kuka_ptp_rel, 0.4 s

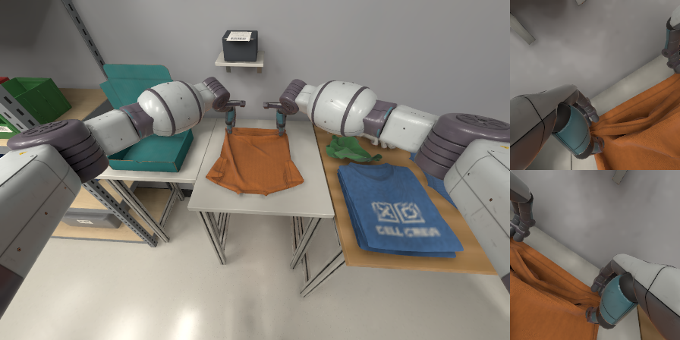R joints 105 29 -88 71 50 -58 56, 962 -121 48, 1 0 -100, 100 -4 1, 34, tips 22 31 153, 30 85 155, 6 85 155. L joints 102 26 -83 66 51 -56 46, 981 117 45, 0 0 -100, -100 4 0, 34, tips 22 -31 153, 30 -85 154, 6 -85 154. Torso joints 432. Base. Head 0 48. Camera 217 0 583, 67 0 -74, 0 -100 0

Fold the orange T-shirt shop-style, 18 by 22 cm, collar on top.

R: PTP_REL {A1 -0.88, A2 -0.37, A3 -0.75, A4 -0.88, A5 -0.65, A6 1.38, A7 0.58}
L: PTP_REL {A1 -1.19, A2 -0.49, A3 -0.05, A4 -1.08, A5 -0.81, A6 1.22, A7 0.07}
